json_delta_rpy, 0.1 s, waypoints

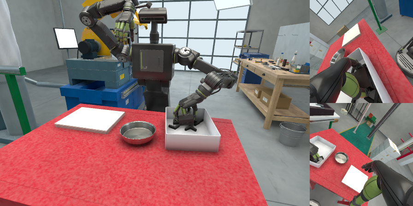R 357 -57 390, 0 0 -100, 100 0 0, 96, tips 15 -12 123, 21 106 124, 4 106 125, -13 107 122, -28 104 102. L 465 266 34, 0 0 -100, -20 98 0, 57, tips 15 -12 124, 24 -84 125, 6 -84 125, -10 -41 57, -22 -41 51. Camera 1216 278 399, -91 -20 -36, -22 97 1

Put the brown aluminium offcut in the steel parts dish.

{"right": {"position": {"x": -0.3, "y": 0.3, "z": 0.1}, "rotation": {"roll": 0.0, "pitch": -0.1, "yaw": 0.0}}, "left": {"position": {"x": -0.4, "y": 1.7, "z": 0.2}, "rotation": {"roll": 0.2, "pitch": 0.1, "yaw": 0.0}, "grip": 0.44, "thumb": {"thumb_x": 0.5, "thumb_y": -13.4, "thumb_z": -1.0}, "index": {"index_x": -0.3, "index_y": 8.8, "index_z": 0.1}, "middle": {"middle_x": -0.2, "middle_y": 8.0, "middle_z": -0.8}, "ring": {"ring_x": 0.0, "ring_y": -2.5, "ring_z": -1.4}, "little": {"little_x": 0.1, "little_y": -0.6, "little_z": -0.6}}}
